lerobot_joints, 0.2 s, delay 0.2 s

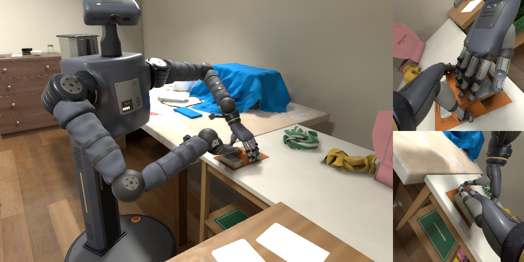R joints 45 5 -66 93 54 -60 -22, 424 179 750, 11 16 -98, 0 99 16, 32, tips 55 103 75, 27 145 95, 4 155 99, -17 145 97, -40 123 85. L joints 64 79 -88 123 50 -37 35, 462 278 771, 6 -3 -100, -90 43 -7, 96, tips 16 22 118, 21 -114 120, 4 -113 121, -12 -113 119, -28 -106 100. Torso joints 589. Base. Camera 796 -741 1310, -44 82 -38, 88 48 2
{"right_j1.pos": 44.5, "right_j2.pos": 5.4, "right_j3.pos": -66.1, "right_j4.pos": 93.0, "right_j5.pos": 54.0, "right_j6.pos": -59.5, "right_j7.pos": -21.8, "right_grip.pos": 33, "right_thumb_x.pos": 54.9, "right_thumb_y.pos": 103.5, "right_thumb_z.pos": 74.9, "right_index_x.pos": 27.1, "right_index_y.pos": 145.5, "right_index_z.pos": 94.8, "right_middle_x.pos": 4.5, "right_middle_y.pos": 155.4, "right_middle_z.pos": 99.5, "right_ring_x.pos": -17.3, "right_ring_y.pos": 145.0, "right_ring_z.pos": 97.1, "right_little_x.pos": -39.5, "right_little_y.pos": 123.2, "right_little_z.pos": 85.1, "left_j1.pos": 64.4, "left_j2.pos": 78.5, "left_j3.pos": -88.3, "left_j4.pos": 122.7, "left_j5.pos": 49.9, "left_j6.pos": -36.6, "left_j7.pos": 34.7, "left_grip.pos": 100, "left_thumb_x.pos": 15.8, "left_thumb_y.pos": 22.1, "left_thumb_z.pos": 117.8, "left_index_x.pos": 21.1, "left_index_y.pos": -114.0, "left_index_z.pos": 119.8, "left_middle_x.pos": 4.2, "left_middle_y.pos": -112.6, "left_middle_z.pos": 121.2, "left_ring_x.pos": -12.2, "left_ring_y.pos": -112.5, "left_ring_z.pos": 119.0, "left_little_x.pos": -28.4, "left_little_y.pos": -106.4, "left_little_z.pos": 100.4, "t1.pos": 588.7, "forward.pos": 0.0, "left.pos": 0.0, "turn_left.pos": 0.0}

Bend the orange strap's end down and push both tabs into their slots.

{"right_j1.pos": 44.7, "right_j2.pos": 5.1, "right_j3.pos": -66.2, "right_j4.pos": 92.7, "right_j5.pos": 53.8, "right_j6.pos": -60.0, "right_j7.pos": -21.5, "right_grip.pos": 32, "right_thumb_x.pos": 55.0, "right_thumb_y.pos": 103.4, "right_thumb_z.pos": 75.0, "right_index_x.pos": 27.0, "right_index_y.pos": 145.1, "right_index_z.pos": 95.4, "right_middle_x.pos": 4.5, "right_middle_y.pos": 151.9, "right_middle_z.pos": 103.0, "right_ring_x.pos": -17.2, "right_ring_y.pos": 145.1, "right_ring_z.pos": 97.0, "right_little_x.pos": -39.6, "right_little_y.pos": 122.9, "right_little_z.pos": 85.8, "left_j1.pos": 65.1, "left_j2.pos": 78.0, "left_j3.pos": -88.1, "left_j4.pos": 122.5, "left_j5.pos": 51.2, "left_j6.pos": -37.9, "left_j7.pos": 33.9, "left_grip.pos": 100, "left_thumb_x.pos": 14.7, "left_thumb_y.pos": 4.3, "left_thumb_z.pos": 122.9, "left_index_x.pos": 20.7, "left_index_y.pos": -101.0, "left_index_z.pos": 124.2, "left_middle_x.pos": 4.1, "left_middle_y.pos": -104.8, "left_middle_z.pos": 123.0, "left_ring_x.pos": -12.4, "left_ring_y.pos": -108.4, "left_ring_z.pos": 119.9, "left_little_x.pos": -28.3, "left_little_y.pos": -105.6, "left_little_z.pos": 101.5, "t1.pos": 588.5, "forward.pos": 0.0, "left.pos": 0.0, "turn_left.pos": 0.0}
